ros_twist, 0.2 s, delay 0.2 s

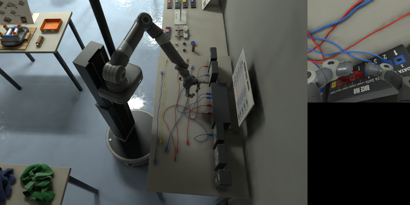R 503 315 94, 46 -4 -89, 29 95 10, 21, tips 0 -23 158, 30 124 157, 0 21 160, -30 125 157. Base. Camera 731 -588 1507, -30 42 -86, 89 45 -8

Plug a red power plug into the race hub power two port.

twist: {linear: {x: 0.051, y: -0.232, z: -0.009}, angular: {x: 0.02, y: 0.00, z: -0.57}}
gripper: {position: 0.020}
thumb: {thumb_x: 0.000, thumb_y: 0.000, thumb_z: 0.000}
index: {index_x: 0.000, index_y: 0.000, index_z: 0.000}
middle: {middle_x: 0.000, middle_y: 0.000, middle_z: 0.000}
ring: {ring_x: 0.000, ring_y: 0.000, ring_z: 0.000}
cmd_vel: {linear: {x: 0.000, y: 0.000}, angular: {z: 0.00}}
